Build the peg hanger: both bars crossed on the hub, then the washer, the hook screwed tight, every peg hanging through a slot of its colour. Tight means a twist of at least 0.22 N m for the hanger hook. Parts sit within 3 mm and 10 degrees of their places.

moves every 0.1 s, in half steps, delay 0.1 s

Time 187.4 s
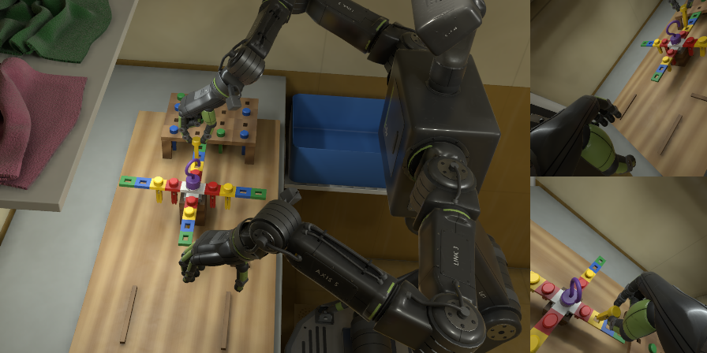C543 R476743544500600500400500502008t515531624i516562625m506545563r490543555l478541551e530684615 L495734437500600500589500455066t515494624i521413625m504413625r487413621l473413610e581701390

hold
R503500502
R506504501
R505508503
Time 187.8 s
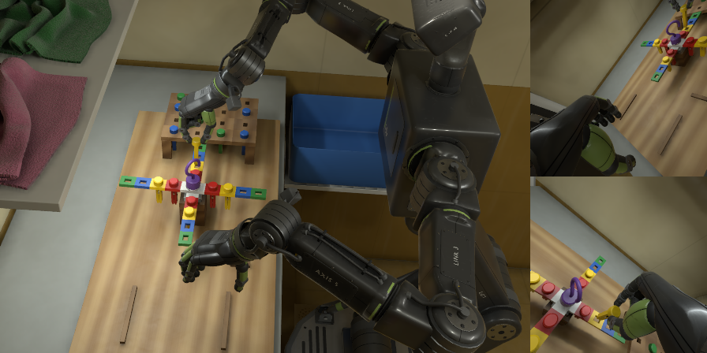C543 R476743544500600500400500502008t515531625i516562626m506545563r490543555l478541551e530684615 L495734437500600500589500455066t515494624i521413625m504413625r487413621l473413610e581701390

R502508504
R500508504
R500508504
R502508504
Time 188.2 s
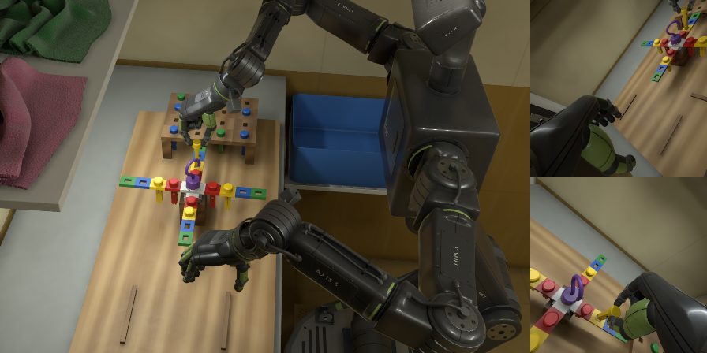C543 R476745545500600500400500502008t515531625i516562626m506545563r490543555l478541551e530685615 L495734437500600500589500455066t515494624i521413625m504413625r487413621l473413610e581701390

R503506502
R503506502
hold
R502500501
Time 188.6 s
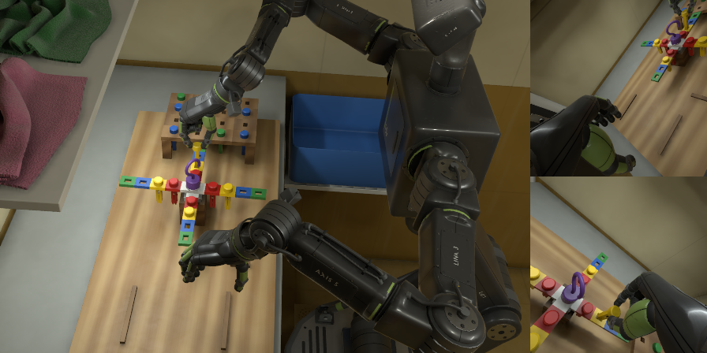C543 R476747545500600500400500502008t515531625i516562626m506545563r490543555l478541551e529686615 L495734437500600500589500455066t515494624i521413625m504413625r487413621l473413610e581701390

hold
hold
R502510501e498500496
R502526501e496506495
R502542501
